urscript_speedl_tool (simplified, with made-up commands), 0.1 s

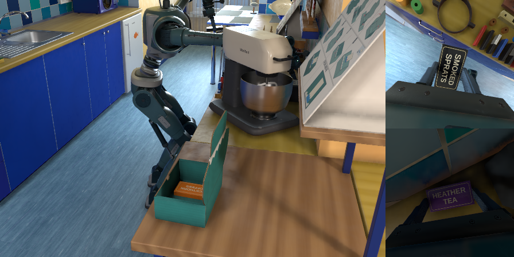R 544 631 1911, 36 91 -18, -44 0 -90, 103. L 133 458 2423, 27 96 0, 2 0 -100, 56. Base. Camera 658, 0 42 91, 100 -1 0

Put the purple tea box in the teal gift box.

right: speedl(in_tool([0.008, 0.003, -0.176, 0.01, 0.06, 0.00]), a=5)
right: rq_move(24)
left: speedl(in_tool([0.000, 0.000, 0.000, 0.00, 0.00, 0.00]), a=5)
left: rq_move(140)
set_base([0.000, 0.000, 0.00])
